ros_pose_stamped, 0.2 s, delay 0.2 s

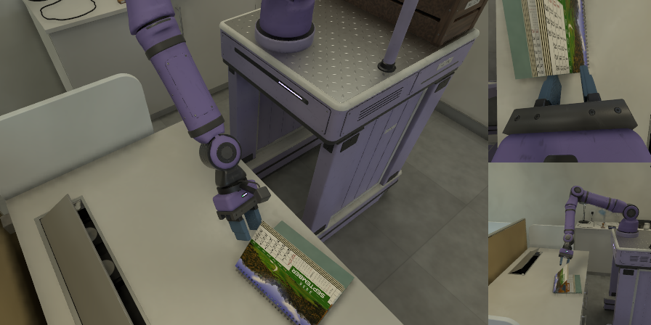R 707 372 85, 7 65 -76, 95 19 25, 35. Camera 951 672 761, -40 -52 -75, -80 60 1
pose: {position: {x: 0.7067, y: 0.3716, z: 0.0853}, orientation: {x: -0.560, y: -0.751, z: -0.300, w: 0.179}}
gripper: {position: 0.0346}

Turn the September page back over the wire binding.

pose: {position: {x: 0.6869, y: 0.3725, z: 0.0604}, orientation: {x: -0.464, y: -0.814, z: -0.338, w: 0.092}}
gripper: {position: 0.0449}
